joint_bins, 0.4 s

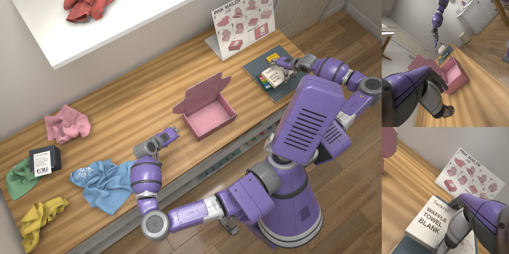R joints 33 96 -24 106 78 -36 20, 466 -449 935, 1 0 -100, 100 3 1, 96, tips 15 -15 122, 21 108 123, 4 106 125, -13 106 122. L joints 122 80 -102 109 -51 52 102, 455 251 997, 26 -14 -95, -5 99 -16, 41, tips 15 -19 124, 21 -75 126, 4 -75 125, -13 -76 121. Torso joints 432. Base. Camera 31 455 2212, 32 -24 -92, -57 -82 2

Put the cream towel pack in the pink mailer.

163 72 130 175 56 47 188 245 128 128 128 128 128 128 128 128 128 128 128 128 129 128 128 128 128 128 128 109 128 128 128 128 128 128 128 128 128 128 128 128 127 128 128 128
